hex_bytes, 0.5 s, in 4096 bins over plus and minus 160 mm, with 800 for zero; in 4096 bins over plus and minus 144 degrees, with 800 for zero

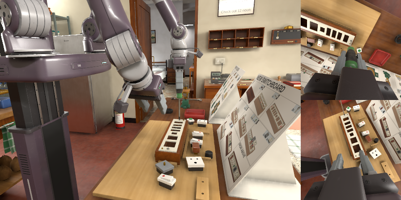R 7 160 551, 28 75 60, 90 1 -43, 47. L 122 145 833, 0 100 0, 9 0 100, 30. Base. Camera 363, -1 24 97, 100 3 0

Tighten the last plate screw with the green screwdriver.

8008008008008008007EF7F87FC7987FE800763C8F800800800
